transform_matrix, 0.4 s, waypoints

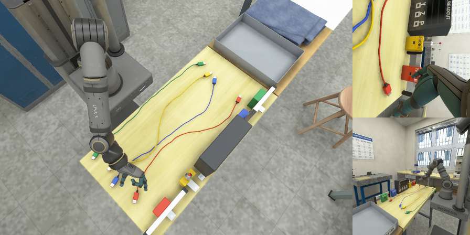R 495 -220 904, 35 -54 -76, 84 54 0, 54, tips 13 -6 104, 13 84 105, 5 37 63. Base. Camera 625 -160 1695, -24 29 -93, 73 68 2
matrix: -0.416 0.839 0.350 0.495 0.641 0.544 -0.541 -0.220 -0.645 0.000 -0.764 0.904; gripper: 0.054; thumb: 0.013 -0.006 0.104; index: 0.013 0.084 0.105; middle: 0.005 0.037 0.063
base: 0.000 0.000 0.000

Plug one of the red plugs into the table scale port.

matrix: -0.416 0.840 0.350 0.501 0.641 0.543 -0.543 -0.222 -0.646 -0.002 -0.764 0.887; gripper: 0.027; thumb: 0.013 0.014 0.105; index: 0.013 0.064 0.105; middle: 0.005 0.036 0.063
base: 0.000 0.001 0.000
